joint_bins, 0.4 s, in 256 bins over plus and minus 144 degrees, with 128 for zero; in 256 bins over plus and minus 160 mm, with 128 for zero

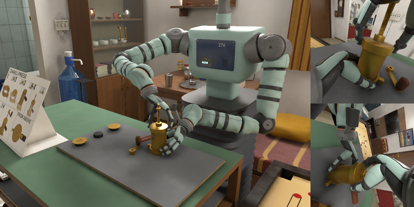R joints 68 42 -64 97 98 -56 -35, 489 -3 112, 39 10 -92, -26 97 -1, 59, tips 13 4 105, 20 76 105, 5 76 105. L joints 18 8 -46 101 -20 -77 153, 484 3 29, 66 -55 -51, -64 -77 -1, 60, tips 13 -1 106, 21 -71 106, 6 -76 106. Torso joints 285. Base. Camera 1153 536 494, -73 -61 -32, -64 77 -1

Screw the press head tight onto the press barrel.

127 121 127 136 96 104 195 141 128 128 128 128 128 128 128 128 128 128 128 128 128 128 128 128 143 128 128 128 128 128 128 128 128 128 128 128 128 128
